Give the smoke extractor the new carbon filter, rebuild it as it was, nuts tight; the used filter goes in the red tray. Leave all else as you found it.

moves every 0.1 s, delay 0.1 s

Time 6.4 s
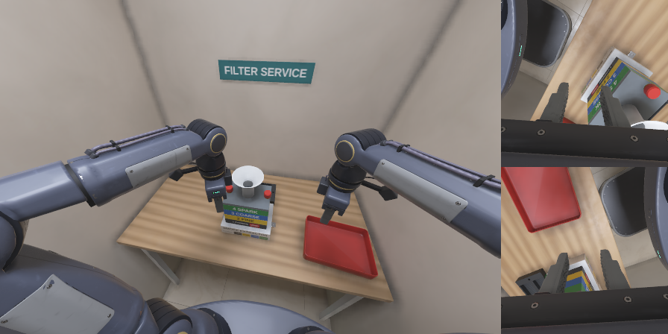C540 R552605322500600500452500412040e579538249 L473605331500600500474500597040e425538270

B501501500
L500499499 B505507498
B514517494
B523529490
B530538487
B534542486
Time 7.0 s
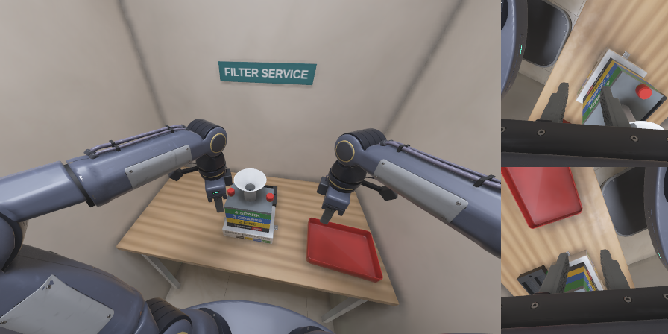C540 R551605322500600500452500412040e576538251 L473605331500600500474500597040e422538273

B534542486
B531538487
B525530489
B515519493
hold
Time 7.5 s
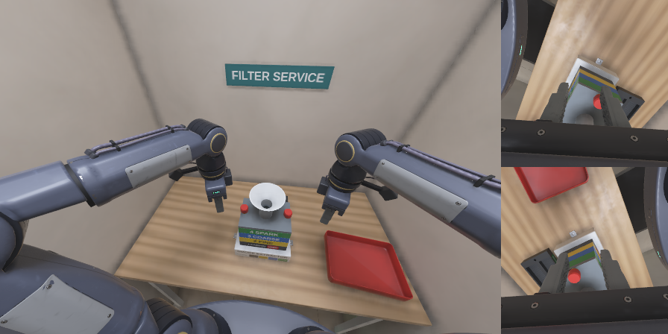C540 R552605321500600500452500412040e579538248 L473605330500600500474500597040e425538269

hold
hold
hold
hold
hold
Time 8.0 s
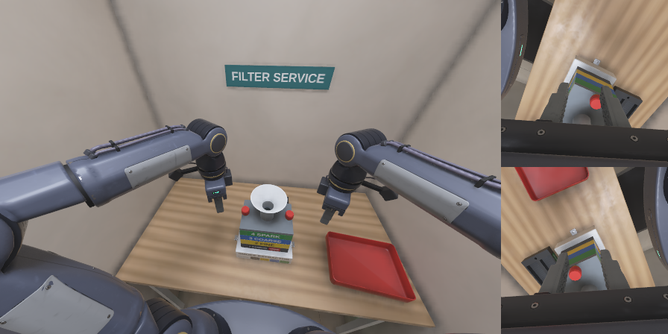C540 R551605322500600500452500412040e579538249 L473605331500600500474500597040e425538270

hold
L502499499500500500468
L511499502500501500500
L523498506500502500500
L537497509500504500500
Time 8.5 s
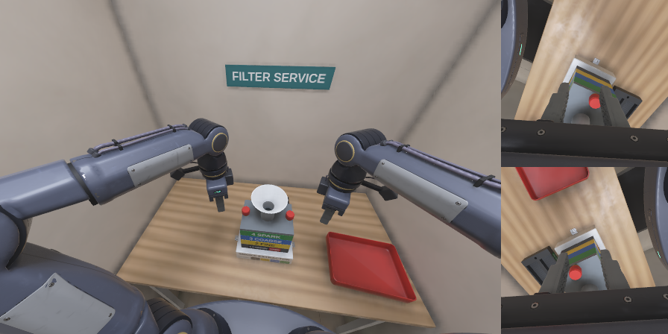C540 R552605322500600500452500412040e579538249 L477605332500600500475500597025e427538274

L547497512500506500500
L551498513500508500500
L552499513501508500500
L553501513501507499500
L548504512500506499500
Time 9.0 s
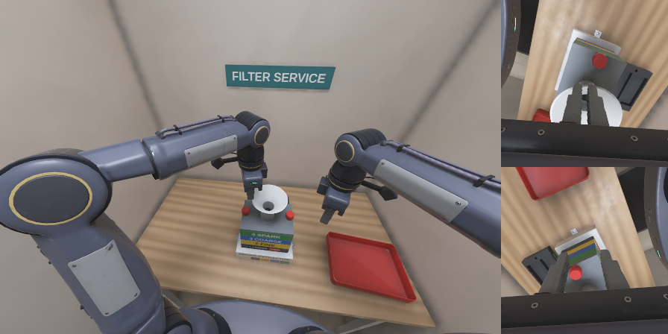C540 R551605322500600500452500412040e579538248 L503604339499600500487500599006e444541293

L529511508
L510520502
L499533499
L498541499
L498539499
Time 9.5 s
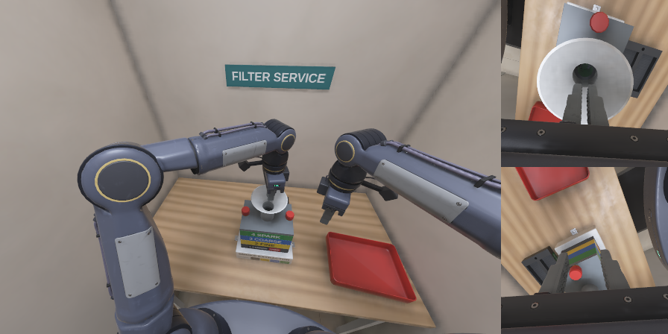C540 R551605322500600500452500412040e579538248 L513616342500600500491500600006e450544300

L499528499
L499517499
L499509499501501500522
L499503499
L500501499500500500500
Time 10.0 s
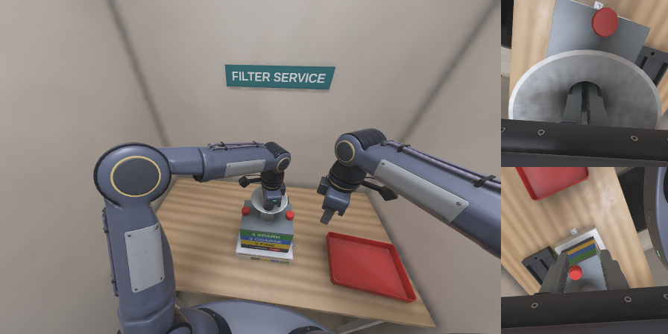C540 R551605322500600500452500412040e578538248 L513627342500600500492500600006e450545301

hold
hold
hold
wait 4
L499494499
L499488498
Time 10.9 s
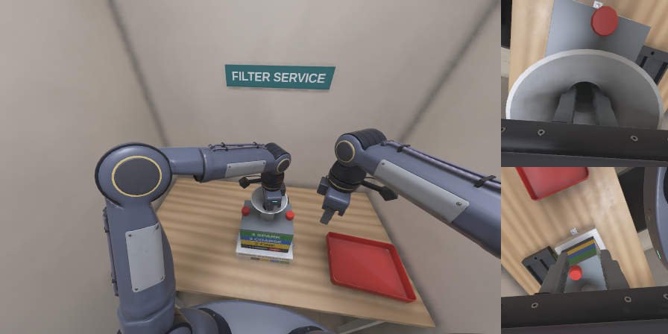C540 R551605321500600500452500412040e578538248 L513628342500600500492500600020e451545301

L499479498
R498499499500501500500 L499470498
R497498505500508500500 L499470499
R495497510500516500500 L496468500
R494497511500527500500 L483474504
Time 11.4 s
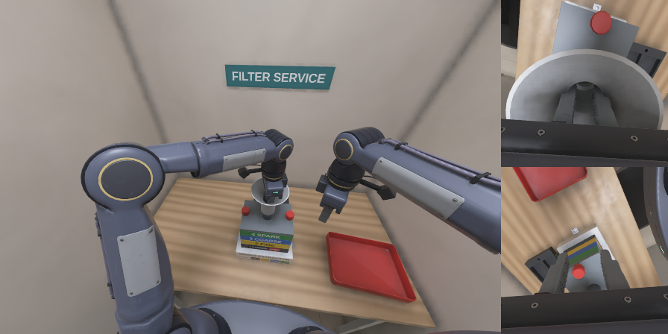C540 R550604324500600500442500419040e578538251 L513614342500600500492500600020e449543298

R493497511500536500500 L467484508
R493498511500541500500 L454496513
R494500510500542500500 L449507514
R494501510500541500500 L449514514
R495502510501542500500 L449517514
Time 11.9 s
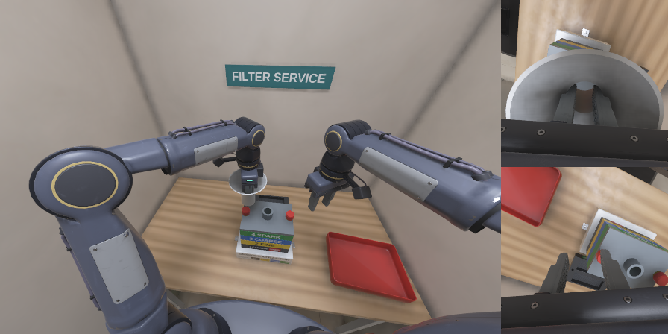C540 R548604330500600500402500478040e576538258 L490613349500600500492500600020e437542293

R495504509501543500500 L449521514
R495505508500542500500 L451522513
R496506508500541500500 L452523513
R496507507500542500500 L452525513
R496508506500542500500 L454526512
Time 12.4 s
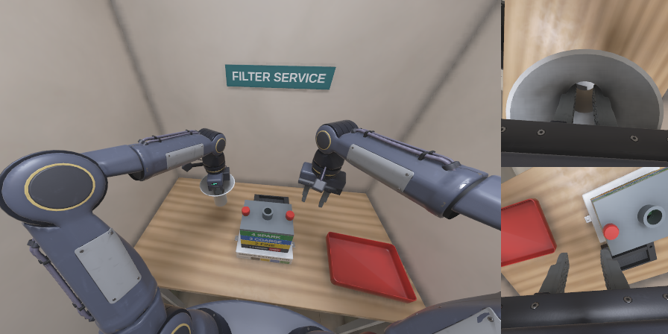C540 R545607335500600500416500555040e574538263 L463626357500600500492500600020e428543291

R497509505500542500500 L454527512
R498510504501542500500 L454529512
R498511503501542500500 L455530512
R498511503500543500500 L456531512
R499511502500542500500 L458532512
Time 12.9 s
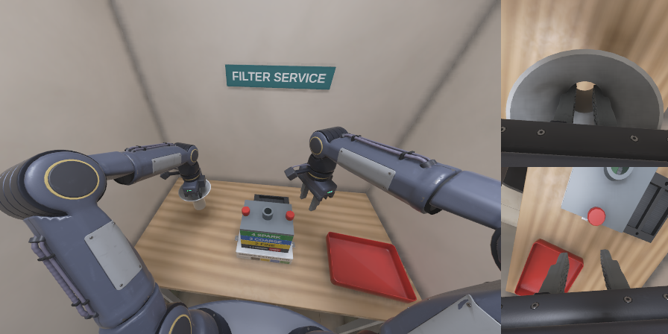C540 R544613338500600500481500598040e571538266 L438642364500600500492500600020e423547296

R499511501500541500500 L459533512
R500511500500540500500 L461534511
R500511500501537500500 L462537510
R500510500501532500500 L465539509
R500509500500523500500 L473541507
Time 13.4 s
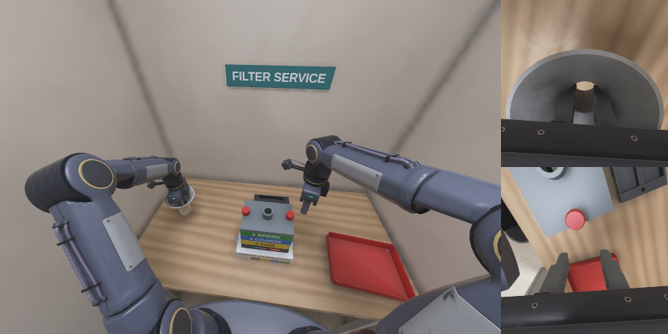C540 R543619339500600500549500587040e568538268 L417663370500600500492500600020e416558306

R501509499500515500500 L479542505
R500505499500507500500 L490532502
L497522500
L500512499
L501506499501500500490
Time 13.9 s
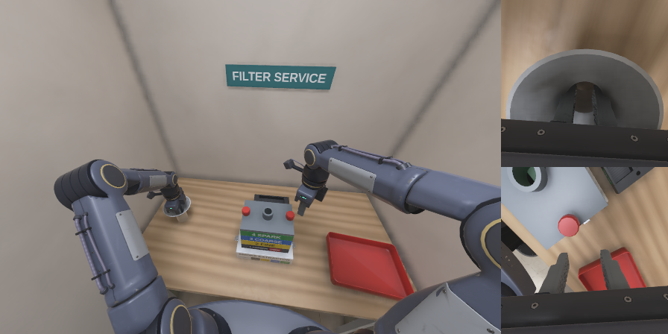C540 R543622339500600500561500579040e567538268 L411679371500600500492500600020e412567314

L501502499501500500490
L501500499500500500490
L501500499500500500495
hold
hold
hold
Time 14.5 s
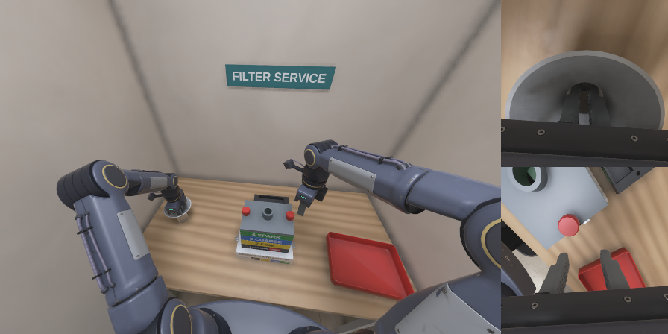C540 R543622339500600500561500579040e567538269 L411680371500600500492500600010e412567314

hold
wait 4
R502500498
hold
hold
hold
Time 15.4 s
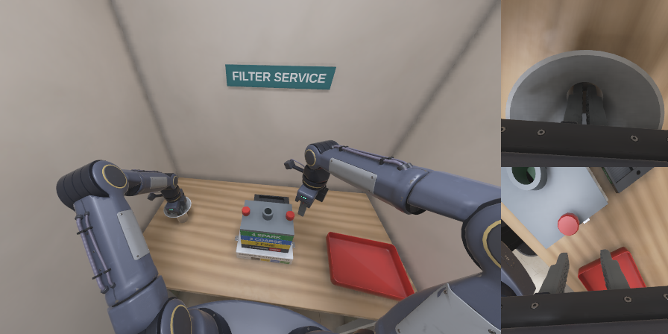C540 R544622339500600500561500579040e568538268 L411680371500600500492500600005e412567314

L500489499
L500477499
L501465499
L501458499500500500534
L500456500
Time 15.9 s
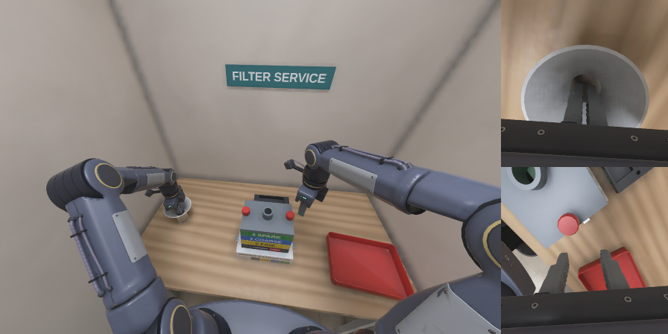C540 R544622339500600500561500579040e568538268 L411669371500600501492499600005e414560308

L503461498500501500500
L513464495500506500500
L524467491499512500500
L533470488499520500500
L538475487500526500500
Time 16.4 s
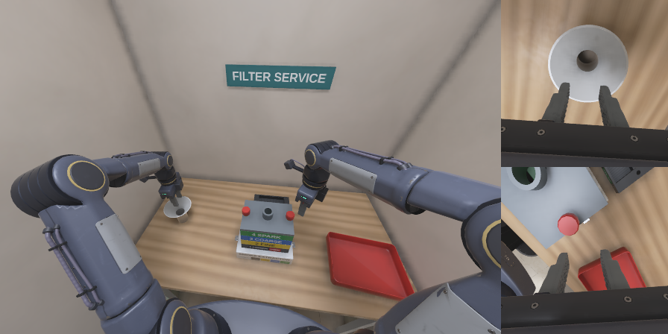C540 R544622339500600500561500579040e568538268 L418649369500600500505500600039e417552299

L540478485500528500500
L541480485500529500500
L543481485500529500500
L543483485500529500500
L543484485500529500500
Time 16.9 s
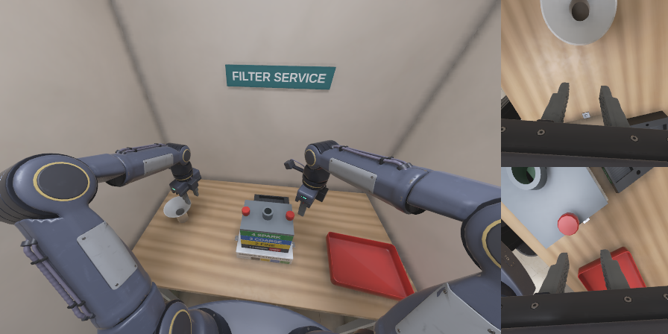C540 R544622339500600500561500579040e567538269 L440638362500600501555500583039e421546292

L544484484500529500500
L543486484499529500500
L544487485499529500500
L544488484500528499500
L545488484500529499500
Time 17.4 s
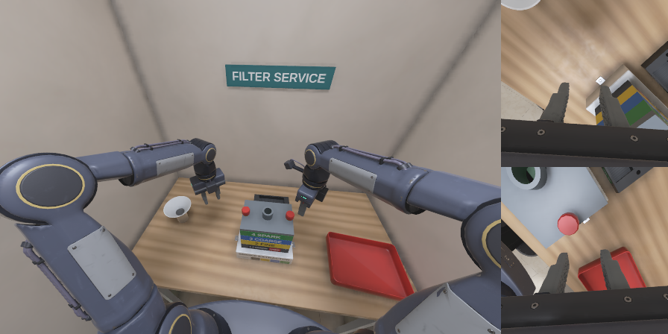C540 R544622339500600500561500579040e567538269 L464630354499600500591500541039e424545292

R500499499 L545489484500529500500
R498499500 L544491485500526500500
R488500501 L544494484500520500500
R478502501 L540497485500514500500
R477508502501500501500 L525504491500507499500
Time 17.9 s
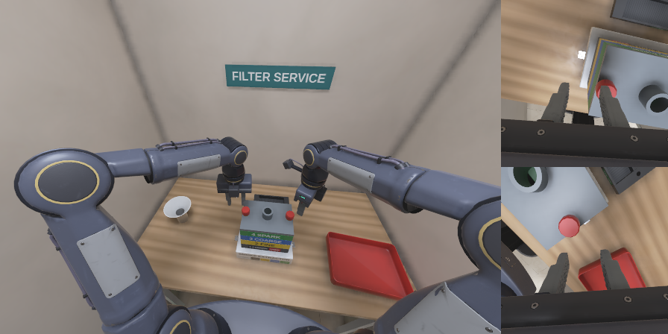C540 R540622339500600500561500579040e565538270 L489626346499600500600501496039e431546298

R481515502 L508512497
R488522500 L500517499
R495525499 L499518499
R501518499 L499513499
R501511499500499500479 L500507499500500500480
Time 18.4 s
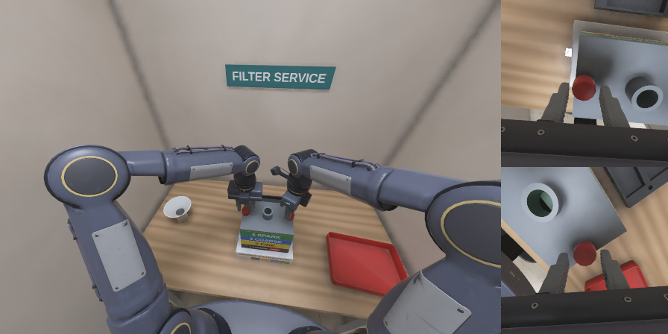C540 R533632340500600500561500579040e562539275 L493633345500600500600500492039e433547302

R500504499 L500503499
R500501499500500500500 L500501499
hold
hold
hold
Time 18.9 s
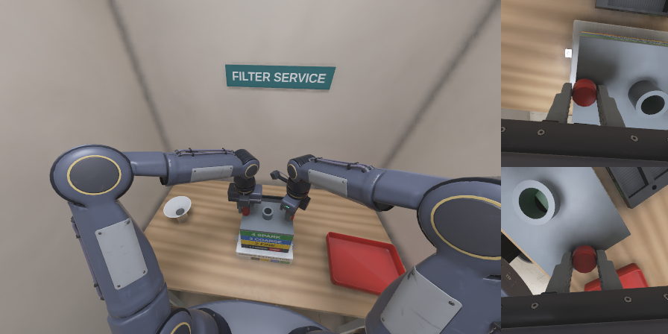C540 R534634340500600500560500580030e562539276 L493634345500600500600500492031e433548302

hold
hold
R500500500500475500500 L500499499500475500500
R500500500500450500500 L500499499500450500500
R500499500500440500500 L500499499500440500500
R500499499501440500500 L500499499500440500500
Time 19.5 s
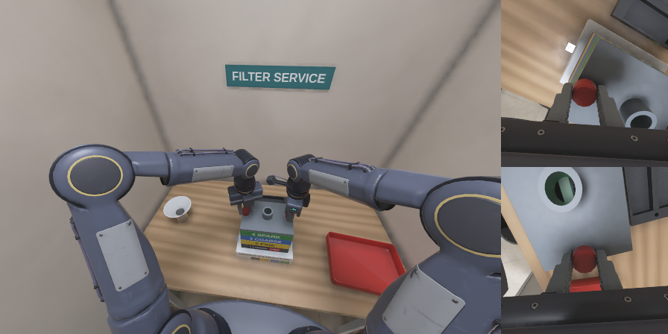C540 R533634340500600500507500600030e565540277 L493634345500600500588500548031e436546300

R500499499501440500500 L500499499500440500500
R500499499501439500500 L500499499500439500500
R500499499501440500500 L500499499500440500500
R500499499501439500500 L500499499500440500500
R500499499501439500500 L500499499500440500500
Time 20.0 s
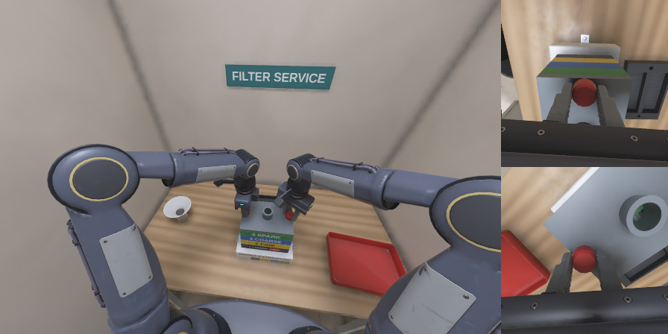C540 R533634340500600500413500549030e570542279 L493634344500600500494500600031e440543296

R500499499501440500500e513506505 L500499499500440500500
R500499499501440500500 L500499499500440500500
R500499499501441500500 L500499499500441500500
R500499499501441500500 L500499499500441500500
R500499499500441501500 L500499499500441500500
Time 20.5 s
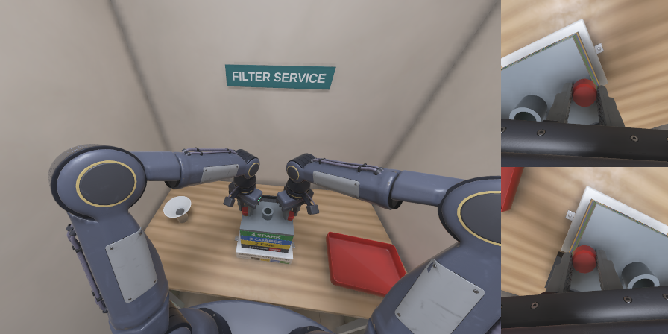C540 R533634340500600500418500442030e576545281 L493634344500600500408500538031e445541293

R500499499500440500500 L500499499500440500500
R500499499500441500500 L500499499500441500500
R500499499500441500500 L500499499500440500500
R500499499500439500500 L500499499500439500500
R501499499500439500500 L500499499500440500500
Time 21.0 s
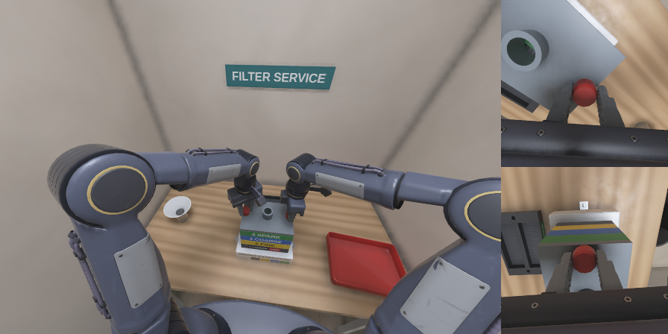C540 R533634340500600500516500401030e581548284 L493634345500600500426500433031e451539289

R501499499500440500500e514510507 L500499499500440500500
R500499499500440500500 L500499499500439500500
R500499499500442500500 L500499499500442500500
R500499500500450500500 L500499499500451500500
R500499500500461500510 L500499499500461500510
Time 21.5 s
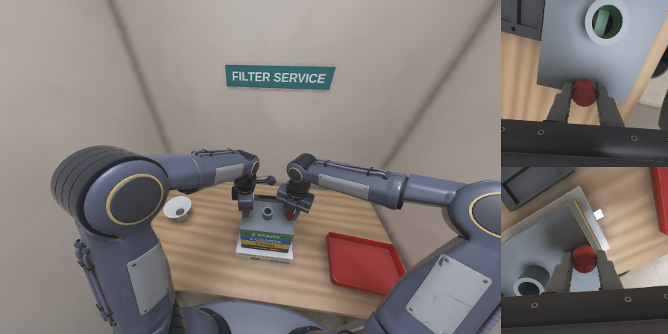C540 R533634340500600500594500467030e587553287 L493634345500600500522500403031e457538286

R500499500500477500509 L500499499500477500508
R500499500500491500500 L500499499500491500500
hold
R500499499500500500500
hold
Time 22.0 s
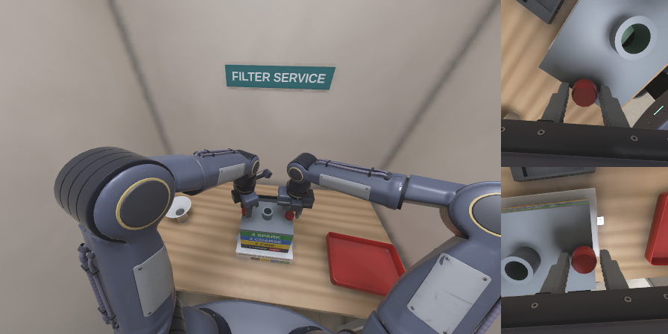C540 R533634340500600500599500488039e588554288 L493634345500600500543500410039e459538285

hold
R499500499
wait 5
R499499499
hold
hold
hold
R499499499500525500500 L500499499500525500500
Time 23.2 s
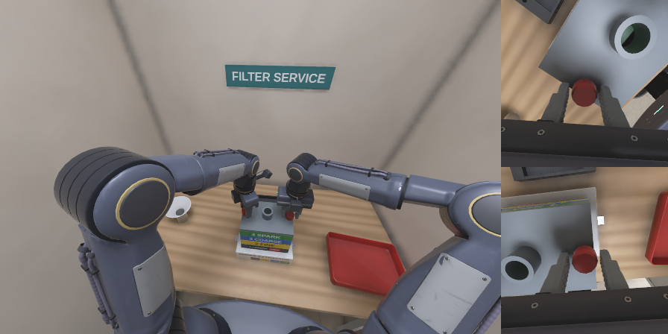C540 R533634340500600500599500487039e588554288 L493634345500600500543500409039e459538285

R499500499500550500500 L500499499500550500500
R499499499500559500500 L499500499500559500500
R500499499500559500500 L499500499500559500500
R500499499500559500500 L499499499500559500500
R500499499500561500500e491494496 L499499499500560500500
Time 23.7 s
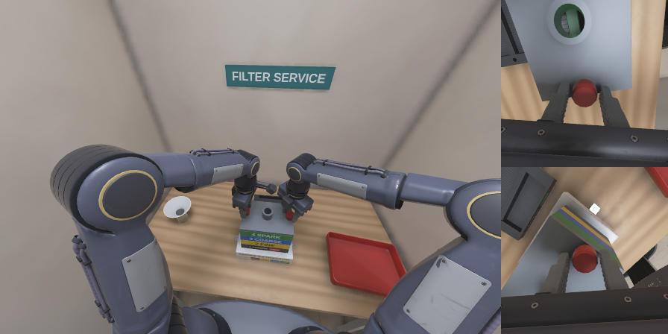C540 R533634340500600500540500408039e582549284 L493634345500600500444500417039e452539288

R499499499500560500500 L500499499500559500500
R500500499500559500500 L500499499500559500500
R500499499500560500500 L500499499500560500500
R500499499500559500500 L499500499500559500500
R499499499500559500500 L499500499500559500500
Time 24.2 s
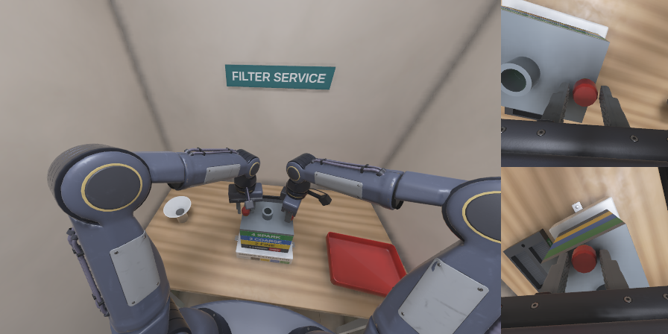C540 R533634340500600500434500425039e576545282 L493634345500600500401500515039e446540292

R499499499500559500500 L500499499500559500500
R500499499500560500500 L500499499500560500500
R500500499500559500500 L500500499500559500500
R500500499500559500500 L500500499500559500500
R500499499500559500500 L500499499500560500500
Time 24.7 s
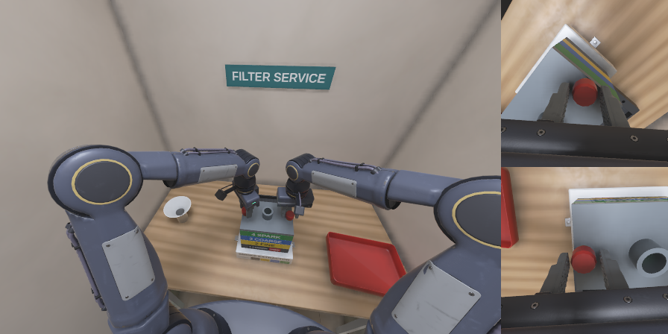C540 R533634340500600500404500527039e571543280 L493634345500600500470500596039e441542295

R500499499500560501500 L500499499500560500500
R500499499501561500500e493497497 L500500499500560500500
R500499499500560500500 L500500499500560500500
R500500499500559500500 L500499499500560500500
R499500499500560500500 L499499499500560500500
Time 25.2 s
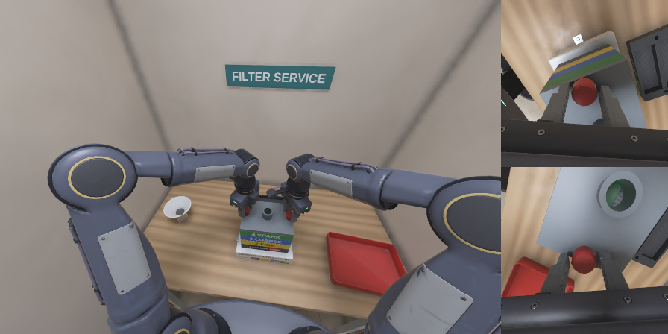C540 R533634340500600500482500598039e566541278 L493634344500600500573500568039e436545299

R499499499500559500500 L499500499500558500500
R500499499500551500500 L500500499500551500500
R500499499500538500485 L500499499501539500485
R500500499500522500500 L500499499501522500500
R500500499501509500500 L500499499500509500500
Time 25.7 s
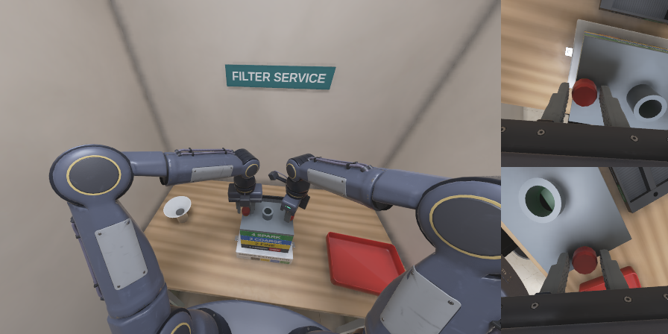C540 R533634340500600500559500581039e561539276 L493634345500600500600500494039e433548302

hold
R500499498500501500500
R500499498
L500499499500500500493
R500499498500499500493 L500499499500500500504
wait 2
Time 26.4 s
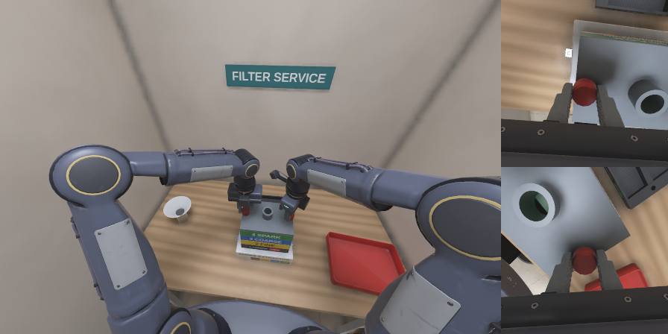C540 R533634340500600501561500579030e561539276 L493634344500600500600500492030e433548302

R500499498500475500500 L500499499500475500500
R500499498500450500500 L500499499500450500500
R500499498500440500500 L500499499500440500500
R500499499500441500500 L500499499500441500500
R501499499500440500500 L500499499500441500500
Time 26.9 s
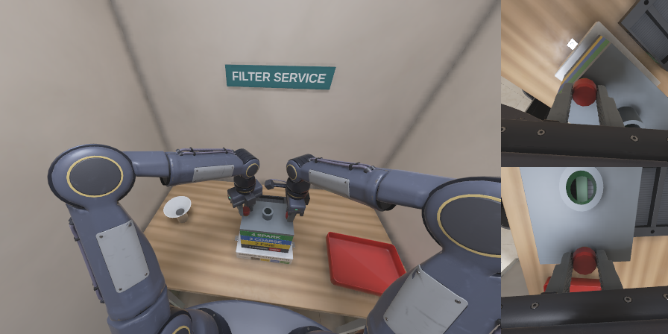C540 R533634340500600500484500599030e565540277 L493634345500600500575500566030e436545299

R501499499500440500500 L500499499500440500500
R500499500500440500500 L500499499500439500500
R500499500500440500500e512506506 L500499499500440500500
R500499500501439500500 L500499499500440500500
R500499501501440500500 L500499499500440500500
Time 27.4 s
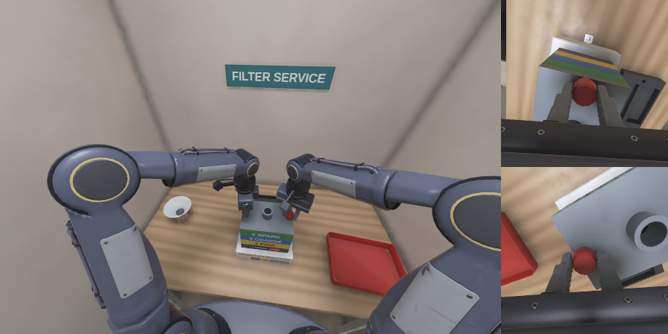C540 R533634340500600500404500529030e571543279 L493634345500600500473500596030e441542295

R499499501501440500500 L500499499500440500500
R499499501501441500500 L500499499500441500500
R499499501501440500500 L500499499500440500500
R498499501501440500500 L500499499500440500500
R498499501501441500500 L500499499500441500500
